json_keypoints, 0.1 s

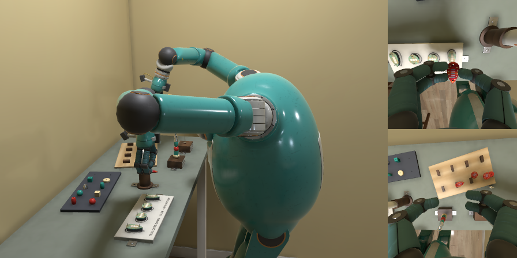R 421 -196 212, 34 4 -94, 2 -100 -3, 45, tips 0 -32 130, 12 30 131, -12 30 131. L 325 174 111, 2 -1 -100, -7 -100 1, 16, tips 0 19 129, 12 -15 131, -12 -14 131. Base. Camera -1 1184 577, 16 -94 -30, -99 -17 -1
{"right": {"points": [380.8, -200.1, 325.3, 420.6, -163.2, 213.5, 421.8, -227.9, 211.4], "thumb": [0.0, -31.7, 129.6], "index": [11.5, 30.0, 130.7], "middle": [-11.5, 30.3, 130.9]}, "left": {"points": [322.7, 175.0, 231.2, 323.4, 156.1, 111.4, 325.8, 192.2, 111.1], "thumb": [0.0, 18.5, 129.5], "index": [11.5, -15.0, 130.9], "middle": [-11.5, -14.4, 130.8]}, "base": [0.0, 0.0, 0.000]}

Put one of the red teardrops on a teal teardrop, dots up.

{"right": {"points": [381.1, -200.3, 324.9, 420.9, -163.3, 213.1, 422.1, -228.3, 211.0], "thumb": [0.0, -31.6, 129.6], "index": [11.5, 30.1, 130.6], "middle": [-11.5, 30.4, 130.9]}, "left": {"points": [322.4, 177.6, 199.1, 322.0, 166.2, 79.2, 323.0, 187.5, 79.1], "thumb": [0.0, 14.6, 127.5], "index": [11.5, -11.0, 129.1], "middle": [-11.5, -12.1, 129.4]}}
